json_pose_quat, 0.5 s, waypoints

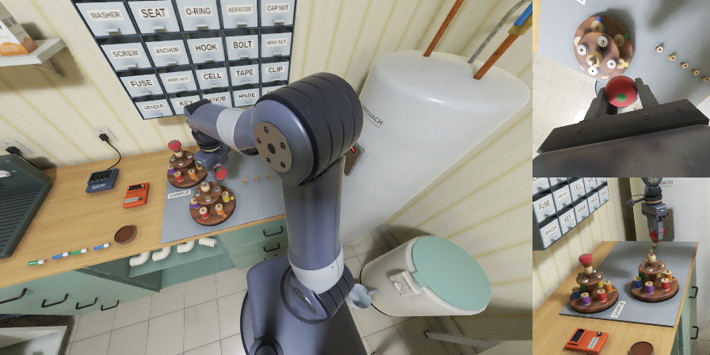R 449 221 221, 1 0 -100, 74 -68 1, 51. Base. Camera 22 145 700, 61 -13 -78, -20 -98 1
{"arm": {"position": [0.449, 0.221, 0.221], "rotation": [0.003, 0.916, 0.402, 0.003], "gripper": 0.051}, "base": [0.000, 0.000, 0.000]}

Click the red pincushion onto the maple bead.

{"arm": {"position": [0.452, 0.288, 0.222], "rotation": [0.000, 0.914, 0.406, 0.005], "gripper": 0.042}}
